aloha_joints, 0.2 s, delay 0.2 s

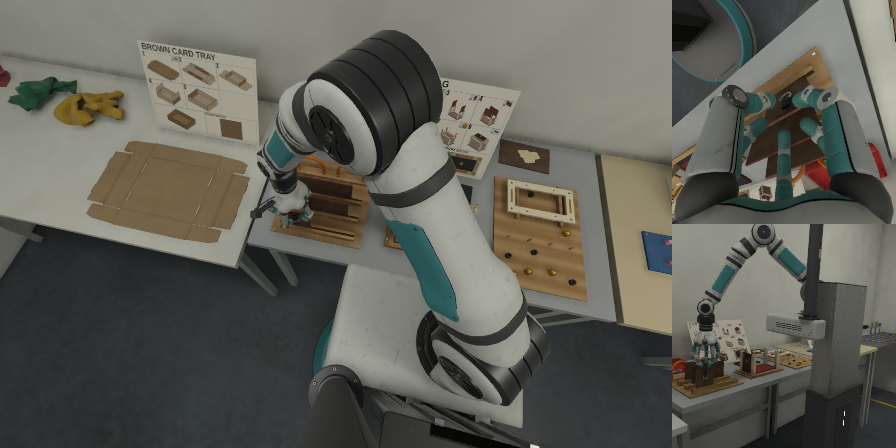R joints -56 42 109 1 30 53, 339 414 137, -1 0 -100, 100 4 -1, 44, tips 0 -30 147, 29 -9 147, 17 24 147, -17 24 147, -29 -9 146. Torso joints 874. Base. Camera -2 204 937, 38 9 -92, 24 -97 0
[-0.973, 0.725, 1.897, 0.009, 0.525, 0.927, 0.28, 0.000, -0.030, 0.147, 0.029, -0.009, 0.147, 0.017, 0.024, 0.147, -0.017, 0.024, 0.147, -0.029, -0.009, 0.146, 0.874, 0.000, 0.000, 0.000]

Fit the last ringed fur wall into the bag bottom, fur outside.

[-0.976, 0.755, 1.888, -0.006, 0.497, 0.947, 0.27, 0.000, -0.030, 0.147, 0.029, -0.009, 0.147, 0.018, 0.024, 0.147, -0.017, 0.024, 0.147, -0.029, -0.009, 0.146, 0.874, 0.000, 0.000, 0.000]
